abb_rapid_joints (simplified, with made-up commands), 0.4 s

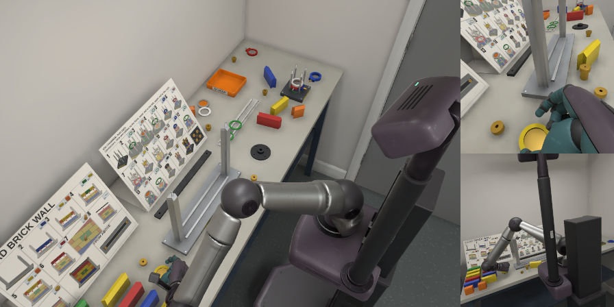R joints -48 65 22 77 108 -85 24, 473 370 40, 70 3 -71, 4 -100 0, 33, tips 15 14 125, 15 80 125, 6 44 74, -10 40 66, -21 39 59. Torso joints 688. Base. Camera 12 743 1258, 33 -56 -76, -86 -51 0
MoveAbsJ [-48.5,65.0,21.8,76.9,108.1,-85.1,24.3], v10, fine, tool0;
g_MoveTo 33.0;
Set_thumb [15.2,13.8,124.5];
Set_index [15.3,79.7,125.1];
Set_middle [6.4,43.9,74.2];
Set_ring [-9.8,40.3,65.9];
Set_little [-21.1,39.4,59.4];
Set_torso [687.7];
Set_base [0.0,0.0,0.0];

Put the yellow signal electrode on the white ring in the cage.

MoveAbsJ [-48.9,67.6,21.3,76.1,107.2,-84.0,25.7], v60, fine, tool0;
g_MoveTo 32.8;
Set_thumb [15.3,13.3,124.4];
Set_index [15.3,79.5,125.1];
Set_middle [6.4,43.9,74.3];
Set_ring [-9.9,40.3,65.8];
Set_little [-20.8,39.4,59.6];
